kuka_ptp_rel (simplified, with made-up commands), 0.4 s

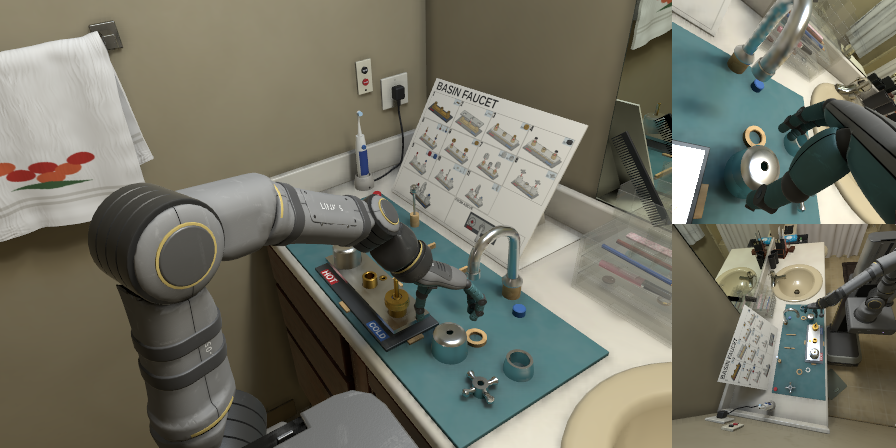R joints 113 -3 45 125 -43 41 81, 134 -380 86, 0 0 -100, -50 -87 0, 68, tips 12 -1 104, 20 79 106, 5 80 105. Torso joints 450. Base. Camera -302 -14 630, 77 -35 -54, -47 -87 -11

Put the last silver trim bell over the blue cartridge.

PTP_REL {A1 -0.23, A2 0.40, A3 -0.28, A4 0.16, A5 -0.78, A6 -0.21, A7 0.68}
GRIP(68.3)
